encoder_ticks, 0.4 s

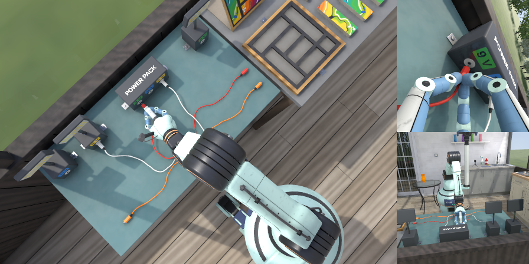R joints -12 45 121 15 -56 56, 583 76 865, 88 -3 -48, 21 -87 44, 2, tips 0 -10 146, 5 3 144, -8 6 146. Torso joints 279. Base. Camera 292 104 1914, 10 -10 -99, -69 -73 0
1915,2557,3429,2221,1413,2690,2,0,-10,146,5,3,144,-8,6,146,279,0,0,2048

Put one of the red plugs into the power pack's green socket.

1919,2570,3400,2215,1419,2693,0,0,-6,144,3,2,143,-4,2,143,279,0,0,2048
